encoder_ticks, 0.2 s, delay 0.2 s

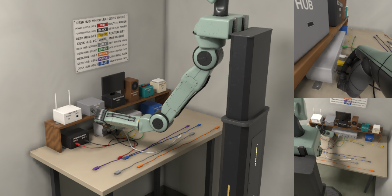R joints -12 27 64 -49 -86 129, 722 -42 802, 49 -17 -85, -26 -96 5, 0, tips 22 42 129, 24 67 132, 8 55 75, -14 52 67. Torso joints 644. Base. Camera -764 1601 1760, 56 -76 -32, -81 -59 0
1908,2355,2773,1492,1068,3511,0,22,42,129,24,67,132,8,55,75,-14,52,67,644,0,0,2048

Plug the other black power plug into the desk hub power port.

1911,2334,2811,1500,1074,3487,0,25,66,115,30,44,116,8,55,75,-14,52,67,644,0,0,2048
